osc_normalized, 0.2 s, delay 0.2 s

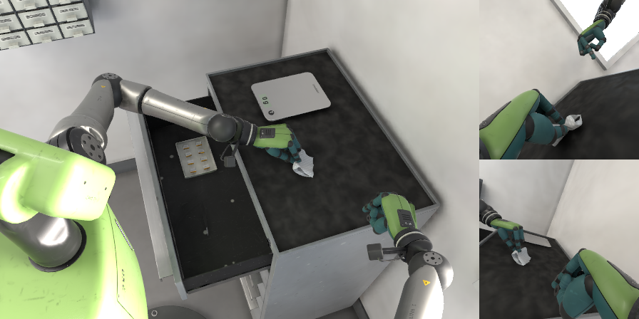R 649 27 259, -9 55 -83, 41 78 47, 0, tips 21 43 80, 18 45 123, 6 43 74, -10 40 66, -22 38 60. L 565 246 204, 56 -24 -79, -73 32 -61, 0, tips 14 -38 125, 16 -52 126, 6 -45 63, -10 -43 56, -22 -41 51. Camera 230 -289 1049, 18 56 -81, 95 -30 0

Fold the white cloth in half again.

[0.000, 0.000, 0.000, 0.000, 0.000, 0.000, 1.00, 0.000, 0.000, 0.000, 0.000, 0.000, 0.000, 0.000, 0.000, 0.000, 0.000, 0.000, 0.000, 0.000, 0.000, 0.000, -0.056, 0.025, -0.052, 0.018, 0.032, 0.001, 1.00, 0.000, 0.000, 0.000, 0.000, 0.000, 0.000, 0.000, 0.000, 0.000, 0.000, 0.000, 0.000, 0.000, 0.000, 0.000]
